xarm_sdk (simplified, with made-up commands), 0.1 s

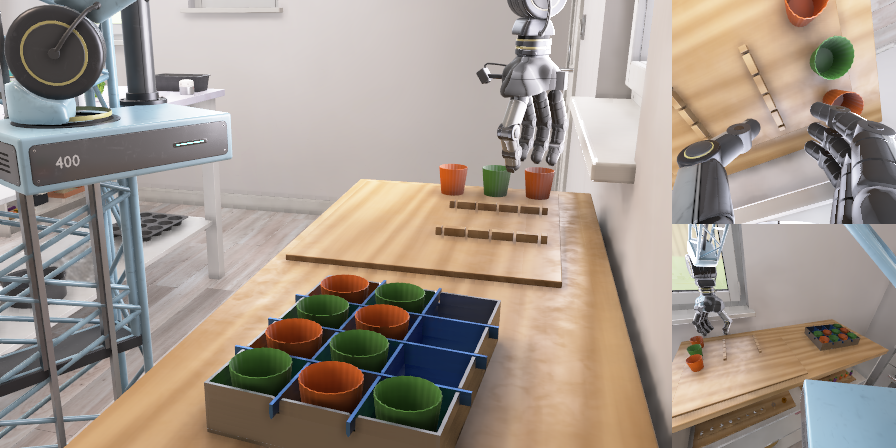R 498 644 113, 0 2 -100, -4 100 2, 65, tips 0 -45 176, 30 43 178, 0 44 178, -30 42 178. Camera 1111 -466 356, -67 68 -29, 71 70 0
arm.set_servo_cartesian([498.2, 644.0, 112.7, 178.8, 0.0, -177.8])
arm.set_gripper_position(363)
arm.move_thumb(0.0, -44.7, 175.9)
arm.move_index(30.3, 42.6, 177.7)
arm.move_middle(0.0, 43.6, 178.5)
arm.move_ring(-30.3, 42.5, 177.9)

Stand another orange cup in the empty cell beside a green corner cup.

arm.set_servo_cartesian([482.4, 699.0, 112.4, 178.4, -0.3, -175.3])
arm.set_gripper_position(364)
arm.move_thumb(0.0, -45.1, 175.9)
arm.move_middle(0.0, 43.4, 178.5)
arm.move_ring(-30.3, 42.8, 178.0)
